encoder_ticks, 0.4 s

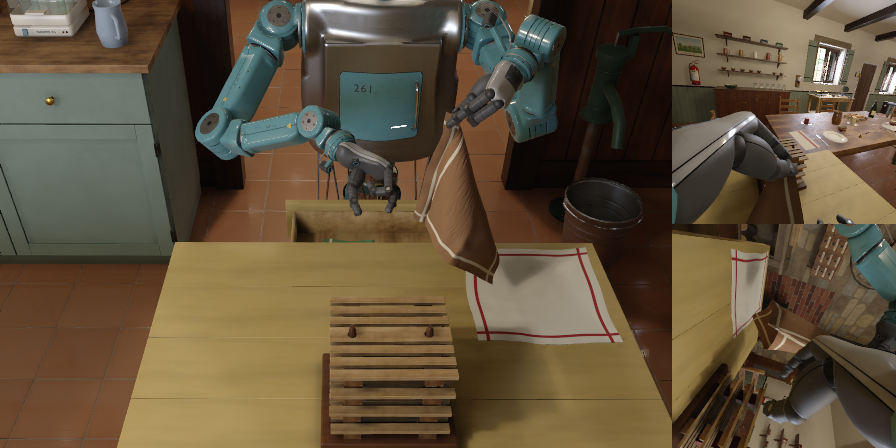R joints 61 29 -52 112 23 -47 -33, 626 -39 992, 91 0 -41, 7 98 16, 27, tips 15 18 124, 15 75 125, 6 44 73. L joints 80 13 -13 90 52 -87 49, 637 89 1186, 11 -76 -64, -98 1 -17, 0, tips 14 -38 126, 17 -52 126, 7 -45 63. Torso joints 229. Base. Camera 1661 -116 1779, -78 0 -62, 0 100 0
2747,2378,1456,3320,2312,1518,1678,27,15,18,124,15,75,125,6,44,73,2958,2200,1895,3068,2639,1061,2605,0,14,-38,126,17,-52,126,7,-45,63,229,0,0,2048

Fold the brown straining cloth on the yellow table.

2741,2381,1458,3328,2307,1519,1680,26,15,19,124,15,75,126,6,44,73,2958,2200,1895,3068,2639,1061,2605,0,17,-62,117,20,-32,117,7,-45,63,229,0,0,2048
